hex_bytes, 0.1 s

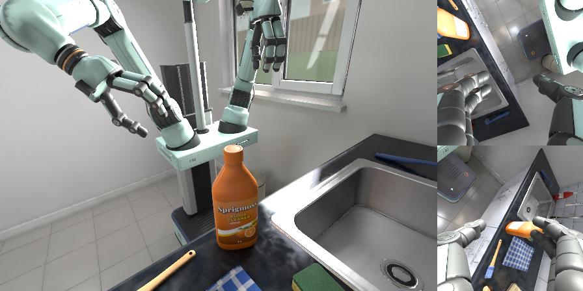R -178 129 467, 67 74 9, 71 -59 -38, 93, tips 0 -61 178, 15 55 178, -15 55 178. L 137 30 650, 0 100 0, -21 0 98, 88, tips 0 58 177, 15 -52 178, -15 -52 178. Camera 1328, -3 42 91, 100 7 0

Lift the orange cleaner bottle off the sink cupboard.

7297FA86374C87C9015768008008008008008008008008008287B28167FF7FFA24773800842800800832800800832800
